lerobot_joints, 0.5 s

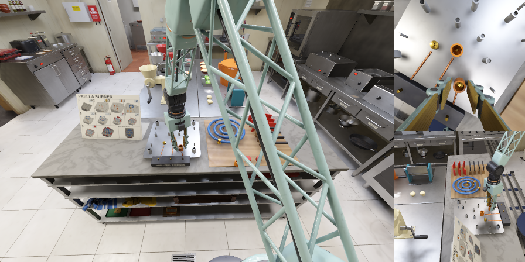R joints -24 39 112 0 28 0, 675 291 59, 0 0 -100, 40 -91 0, 43. Torso joints 169. Camera 64 208 726, 74 -2 -67, -3 -100 0
{"j1.pos": -24.3, "j2.pos": 39.4, "j3.pos": 112.4, "j4.pos": 0.0, "j5.pos": 28.4, "j6.pos": 0.5, "grip.pos": 24, "t1.pos": 169.0}

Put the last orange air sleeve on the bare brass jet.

{"j1.pos": -23.8, "j2.pos": 35.5, "j3.pos": 112.1, "j4.pos": 0.0, "j5.pos": 32.5, "j6.pos": 0.0, "grip.pos": 24, "t1.pos": 169.1}
